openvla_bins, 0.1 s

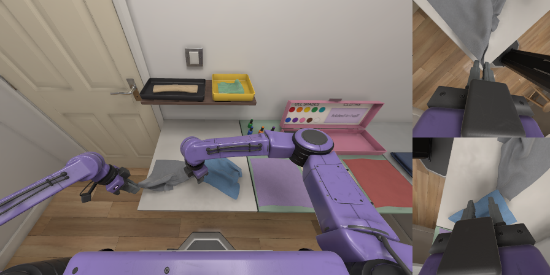R -39 175 609, 1 65 76, -61 -60 52, 33. L -300 213 576, 34 60 72, 61 45 -66, 11. Base. Head 0 50. Camera 679, 0 -64 -77

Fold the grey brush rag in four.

116 133 130 128 118 117 89 128 128 128 128 128 127 21 128 128 128 128 128
